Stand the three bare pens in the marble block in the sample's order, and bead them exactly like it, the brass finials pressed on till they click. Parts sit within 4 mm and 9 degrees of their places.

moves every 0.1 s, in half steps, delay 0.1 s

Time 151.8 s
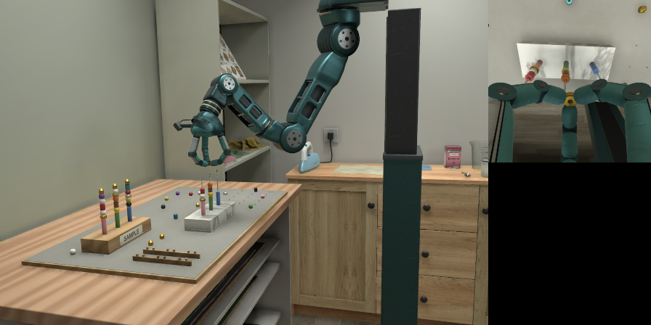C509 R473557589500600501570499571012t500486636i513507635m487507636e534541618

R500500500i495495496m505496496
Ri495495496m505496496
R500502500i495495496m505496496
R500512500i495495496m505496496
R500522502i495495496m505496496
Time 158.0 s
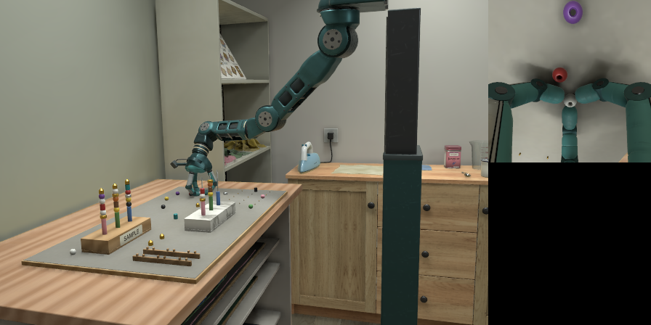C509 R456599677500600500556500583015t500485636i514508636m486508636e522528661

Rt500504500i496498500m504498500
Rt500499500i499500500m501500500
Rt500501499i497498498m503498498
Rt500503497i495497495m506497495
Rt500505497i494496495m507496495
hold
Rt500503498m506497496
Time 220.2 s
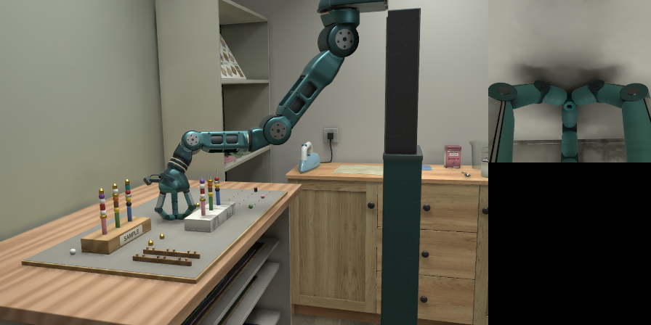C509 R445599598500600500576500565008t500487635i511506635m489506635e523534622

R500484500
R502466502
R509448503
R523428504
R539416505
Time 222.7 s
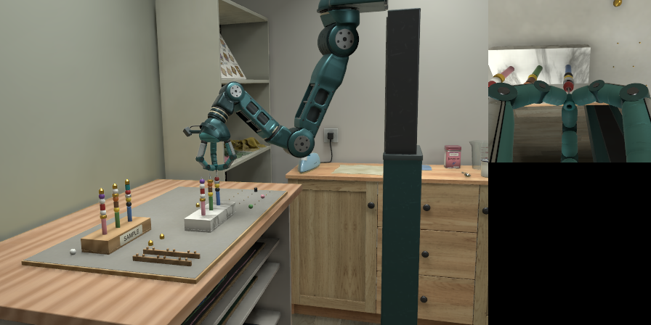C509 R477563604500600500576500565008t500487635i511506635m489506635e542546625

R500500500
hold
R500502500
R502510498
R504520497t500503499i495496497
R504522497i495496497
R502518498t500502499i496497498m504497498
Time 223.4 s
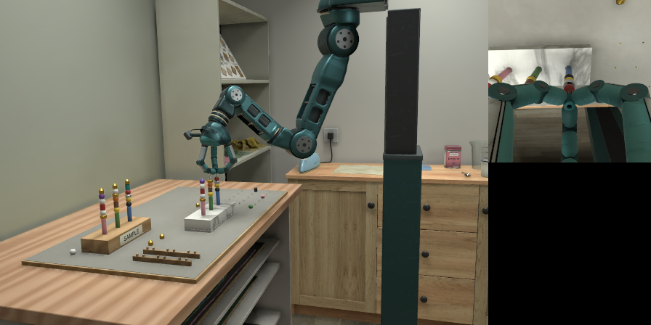C509 R477566603500600500576500565008t500487635i510506635m489506635e543546626

R500510498t500501499i499499499m501499499
Rt500500499i501500500m499500500
Rt500499500
Rt500498499i502501499m498501499
Rt500497499i502501499m498501499
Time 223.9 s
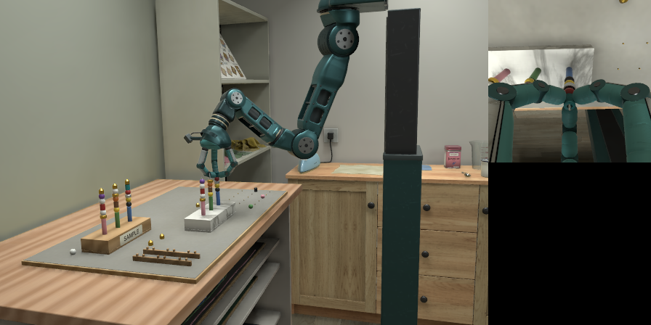C509 R477568603500600500576500565011t500486636i512507636m488507636e545547626

Rt500494500i506503500m495503500
Rm495503501
Rt500496501
Rt500498501i502501501
Rm499501501
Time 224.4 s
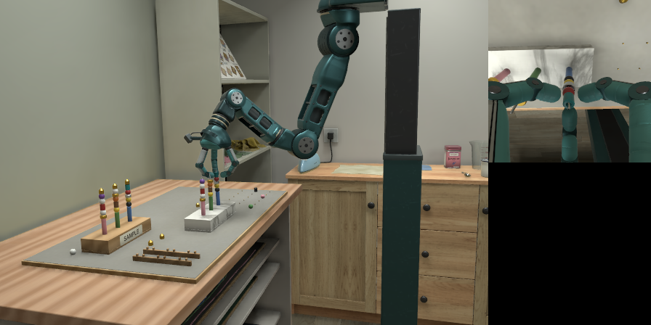C509 R477568603500600500576500565024t500479636i518510636m482510636e545547626

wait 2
R500484502
R500466502
R495454507
R491458516
R478488534
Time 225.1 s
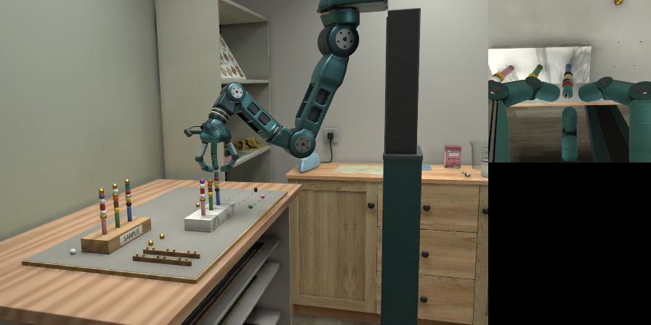C509 R477562604499600500576500565025t500479636i518510636m482510637e541545625

R465522555
R457550568
R455568571
R457578568
R459580566
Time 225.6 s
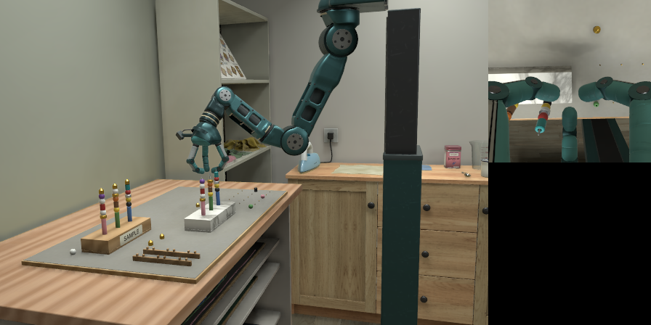C509 R468569618500600500576500565025t500479636i518510636m482510637e538544631

R462580561
R467580554
R476564537
R487542520
R495520509
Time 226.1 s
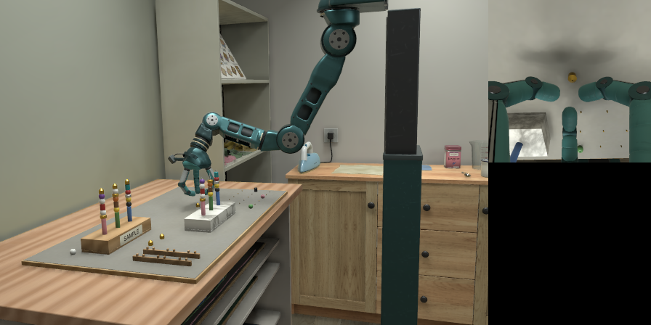C509 R459589633500600500576500565025t500479636i518510636m482510637e537543637

hold
hold
hold
R500510498
R497522496
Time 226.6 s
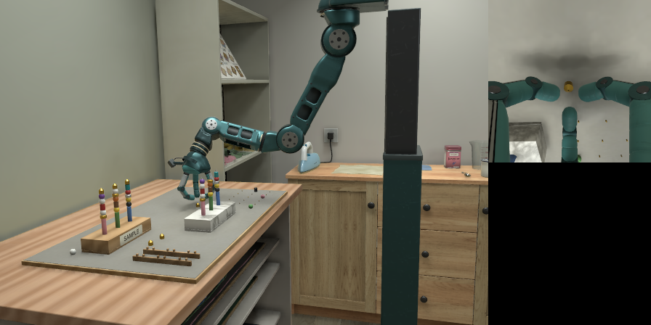C509 R458592634500600500576500565025t500479636i518510636m482510637e537543637

R500528498
R500526498
R500522500
R500514500
hold
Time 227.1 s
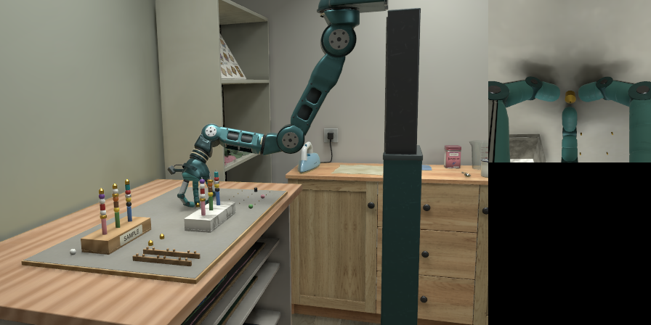C509 R458598633500600500576500565025t500479636i518510636m482510637e537544637

R500502500
Rt500503500i498499500m502499500
Rt500505500i496498500m504498500
Rt500505500
Rt500504500i496498500m504498500
Rt500504500i496498500m504498500
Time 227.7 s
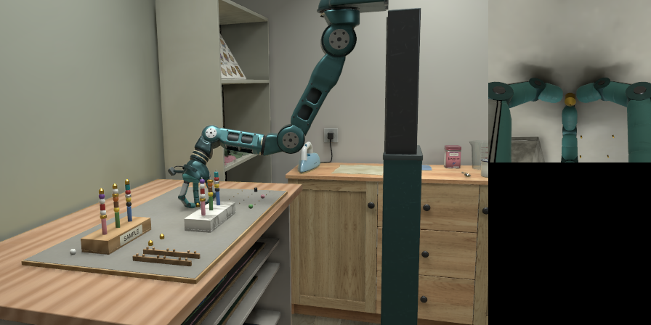C509 R458599633500600500576500565018t500483636i515509636m485509636e537544637

Rt500504500i496498500m504498500
Rt500504500i496498500m504498500
Rt500501500i499500500m502499500
Rt500501498i496498497m503498497
Rt500504496i493496494m507496494
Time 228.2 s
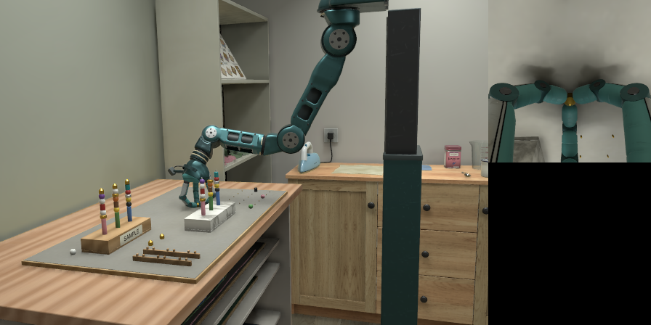C509 R458599633499600500576500565010t500487637i512507637m488507637e537544637

Rt500507495i490494492m510494492
Rt500506496m509495494
Ri491495494
hold
hold
R500492500t500509494i487492490m513492490
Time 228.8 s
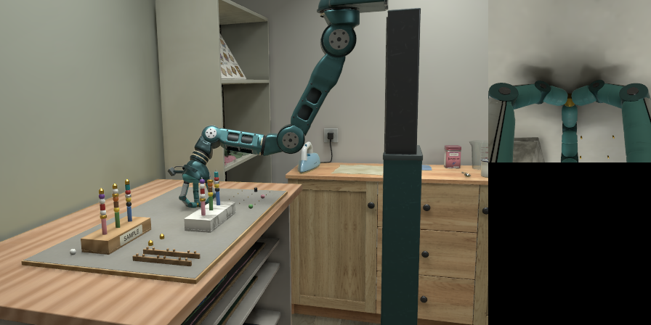C509 R458599633500600500576500565008t500488635i510506635m489506635e537544637

R500484500t500511492i484491487m516491487
R502466498500498500500
R502448489i484491486m516491486
R503428473500496500500
R508418454500494498500
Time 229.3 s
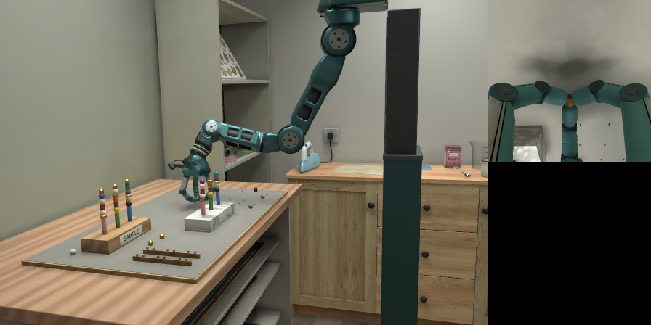C509 R458592632499600500575500566007t500488635i510506635m489506635e537544636

R512416439500492498500
R512422429500492500500
R515430420500492500500
R516436416500492498500
R516442414500492498500
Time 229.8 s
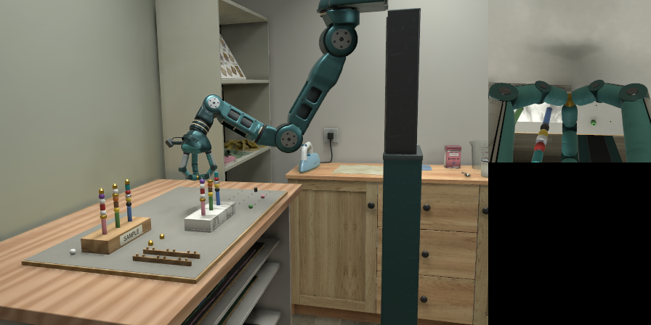C509 R461571616499600500571500571007t500488635i510506635m489506635e534542630

R517448410500492500500
R516456404500494500500
R518464402500494500500
R518476402498494500500
R519490407498494500500
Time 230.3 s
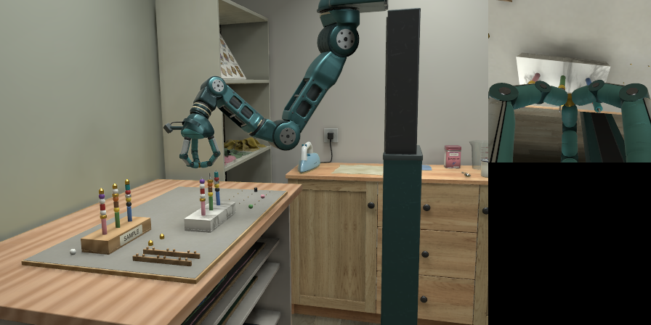C509 R466557588499600501565500576007t500488635i510506635m489506635e529538616

R514500431
R508504454500496500500
R503502479
hold
hold
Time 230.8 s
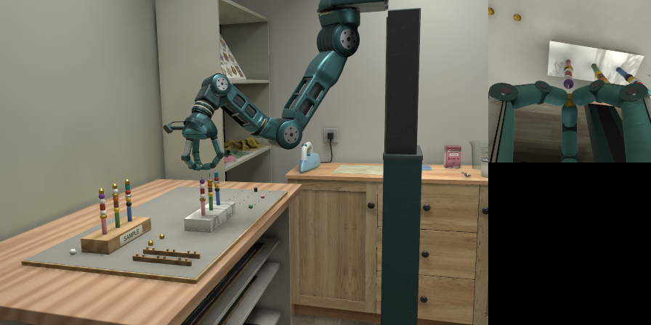C509 R469557575499600501563500578007t500488635i510506635m489506635e530537611

hold
R500500500
R500506500
R500514498
R502522500
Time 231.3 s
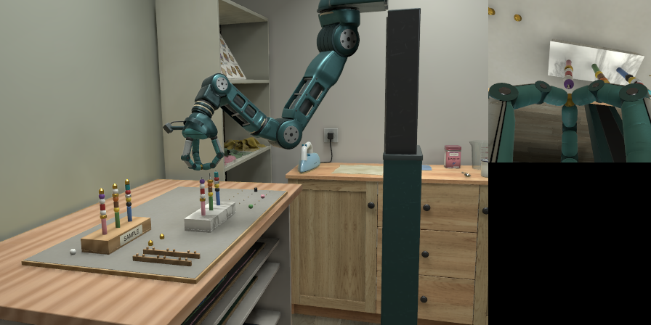C509 R469557575499600500563500578007t500488635i510506635m489506635e530537611

R502524500
R502522500
R500516500
R500510500
hold
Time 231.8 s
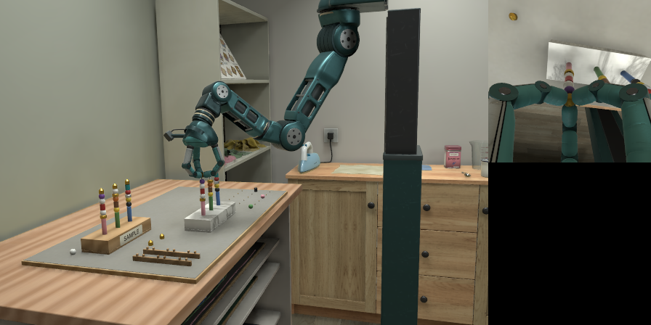C509 R469563575499600500563500578007t500488635i510506635m489506635e532538612

hold
hold
hold
R500504500
R498508498
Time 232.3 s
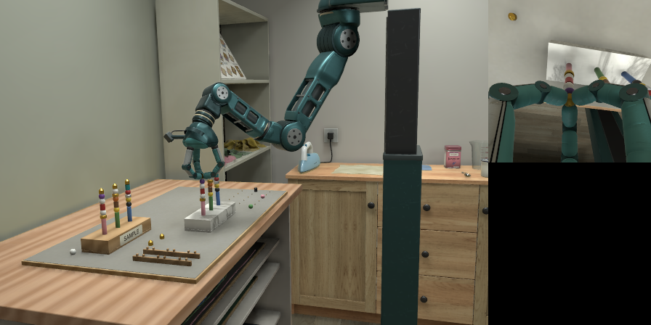C509 R469563575499600500563500578007t500488635i510506635m489506635e532539612

R498510500
R500514500
R502516500
R502518502
R500510502
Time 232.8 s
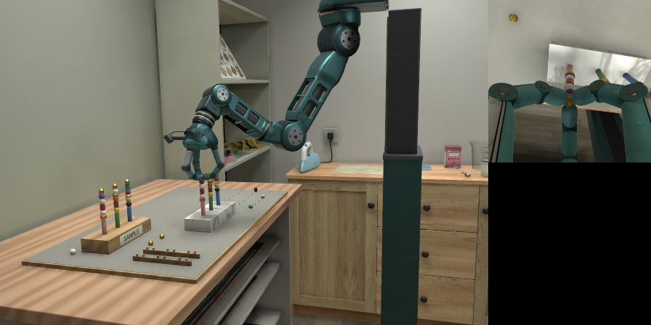C509 R469564574498600500563501578008t500488635i510506635m489506635e533539612

R500502502
R498500500
hold
hold
hold
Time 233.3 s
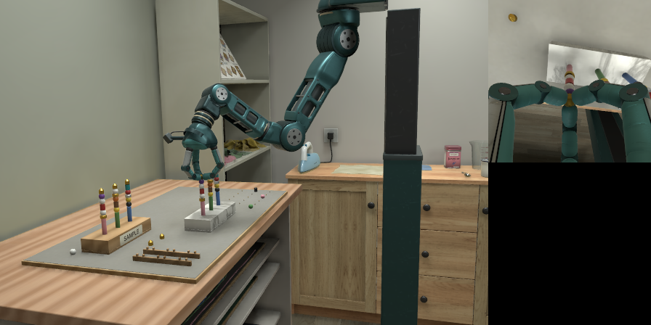C509 R468564574499600500563500578008t500488635i510506635m489506635e532539612

R502498500
R500496500
R498494500
R498492500
R500494500
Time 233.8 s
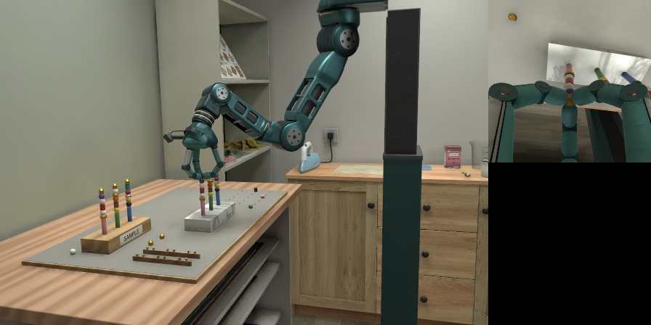C509 R468563574499600500563500578007t500488635i510506635m489506635e532538612

hold
hold
R500502500509500503500
R500504500515500506500
R500504500513500506500
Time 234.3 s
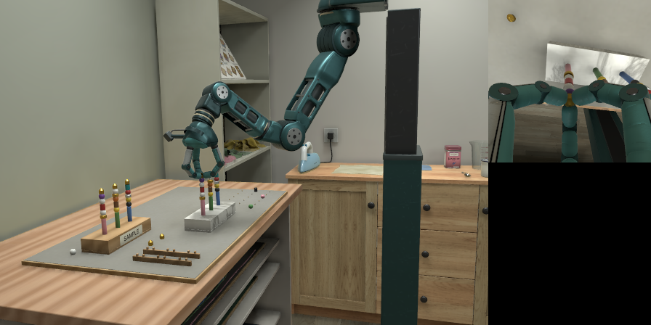C509 R468563575498600504563498578007t500488635i510506635m489506635e532538612

R498506502t500509494i488492490m512492490
Rt500503498i495497497m505497497
Rt500499500i500500501m499500500
Rt500498500i501500500
Rt500498500i502501499m498501500
